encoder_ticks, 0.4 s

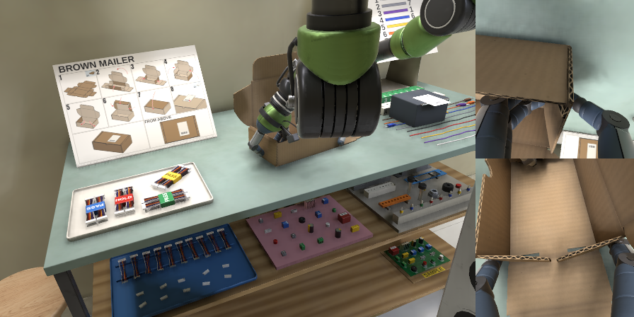R joints -4 26 43 32 -113 -16, 505 -47 24, -5 65 -76, 100 10 1, 126, tips 0 -78 143, 12 73 148, -12 86 140. L joints -25 -7 94 -44 -92 -47, 461 156 31, 40 3 -91, -14 99 -3, 19, tips 0 17 142, 12 -21 146, -12 -18 146. Torso joints 729. Base. Camera -289 479 443, 84 -27 -47, -34 -94 -8
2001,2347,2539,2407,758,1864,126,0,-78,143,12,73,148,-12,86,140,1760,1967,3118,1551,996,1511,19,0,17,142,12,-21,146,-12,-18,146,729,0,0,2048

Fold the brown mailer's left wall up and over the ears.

2002,2347,2537,2407,758,1864,126,0,-71,146,12,61,151,-12,86,139,1762,1964,3127,1552,991,1508,4,0,2,137,12,-1,138,-12,-4,141,729,0,0,2048
